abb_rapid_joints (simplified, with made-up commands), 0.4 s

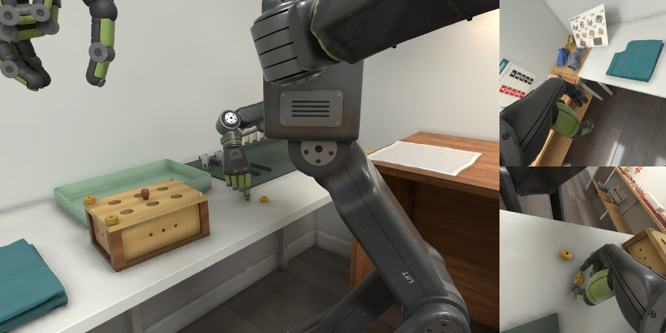R joints 7 60 -39 119 86 -74 -74, 222 -213 778, -9 -4 -100, -37 93 0, 22, tips 15 22 124, 15 73 125, 7 44 74, -10 40 66, -21 39 60. L joints 73 138 -45 128 110 -72 19, 207 481 1176, 1 0 -100, -94 -33 -1, 34, tips 15 -22 124, 23 -71 125, 7 -71 125, -10 -41 66, -21 -39 60. Torso joints 435. Base. Camera -26 768 1192, 22 -92 -31, -97 -22 -3
T_ROB_R: MoveAbsJ [7.0,59.8,-38.5,118.7,86.4,-74.3,-73.8], v10, fine, tool0;
T_ROB_R: g_MoveTo 21.7;
T_ROB_R: Set_thumb [15.3,21.5,124.2];
T_ROB_R: Set_index [15.1,72.5,125.4];
T_ROB_R: Set_middle [6.5,43.9,73.7];
T_ROB_R: Set_ring [-9.8,40.2,66.1];
T_ROB_R: Set_little [-21.2,39.1,59.6];
T_ROB_L: MoveAbsJ [73.3,138.2,-44.6,127.8,109.9,-72.0,19.3], v10, fine, tool0;
T_ROB_L: g_MoveTo 33.7;
T_ROB_L: Set_thumb [15.0,-22.4,124.2];
T_ROB_L: Set_index [23.4,-70.9,125.4];
T_ROB_L: Set_middle [6.6,-71.3,125.4];
T_ROB_L: Set_ring [-9.9,-40.7,65.6];
T_ROB_L: Set_little [-21.5,-38.8,59.5];
Set_torso [435.2];
Set_base [0.0,0.0,0.0];

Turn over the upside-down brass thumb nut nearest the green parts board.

T_ROB_R: MoveAbsJ [-7.1,69.1,-33.1,125.7,84.7,-53.0,-85.4], v150, fine, tool0;
T_ROB_R: g_MoveTo 21.3;
T_ROB_R: Set_thumb [15.4,21.0,124.3];
T_ROB_R: Set_index [15.0,72.2,125.3];
T_ROB_R: Set_middle [6.5,43.3,73.0];
T_ROB_R: Set_ring [-9.9,40.4,66.0];
T_ROB_R: Set_little [-21.0,39.1,59.7];
T_ROB_L: Set_thumb [14.9,-22.1,124.2];
T_ROB_L: Set_ring [-10.0,-40.7,65.2];
T_ROB_L: Set_little [-21.5,-38.9,59.6];
Set_base [0.0,-0.1,0.0];
